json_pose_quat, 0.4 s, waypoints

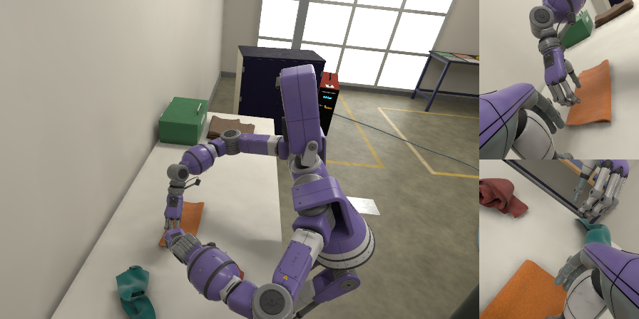R 538 -7 70, 0 -7 -100, 2 100 -7, 45, tips 15 17 124, 21 77 125, 4 77 125, -12 77 122. L 495 170 133, 11 -18 -98, -49 85 -21, 36, tips 15 -21 124, 21 -72 125, 4 -73 126, -13 -73 121. Base. Camera 318 872 991, -1 -84 -54, -99 -5 9
{"right": {"position": [0.538, -0.007, 0.070], "rotation": [0.001, -0.012, -0.999, 0.036], "gripper": 0.045, "thumb": [0.015, 0.017, 0.124], "index": [0.021, 0.077, 0.125], "middle": [0.004, 0.077, 0.125], "ring": [-0.012, 0.077, 0.122]}, "left": {"position": [0.495, 0.170, 0.133], "rotation": [0.029, -0.259, 0.960, -0.100], "gripper": 0.036, "thumb": [0.015, -0.021, 0.124], "index": [0.021, -0.072, 0.125], "middle": [0.004, -0.073, 0.126], "ring": [-0.013, -0.073, 0.121]}, "base": [0.000, 0.000, 0.000]}

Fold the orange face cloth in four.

{"right": {"position": [0.530, 0.038, 0.043], "rotation": [-0.001, -0.011, -0.999, 0.048], "index": [0.021, 0.076, 0.125], "ring": [-0.012, 0.078, 0.122]}, "left": {"thumb": [0.015, -0.022, 0.124]}}
